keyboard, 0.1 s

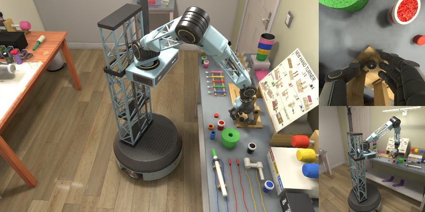R 469 1078 967, 13 98 11, -61 -1 79, 39, tips 0 -32 176, 30 31 178, 0 30 178, -30 31 178. Base. Camera 1132, -2 70 71, 100 3 0

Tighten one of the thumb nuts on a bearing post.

-
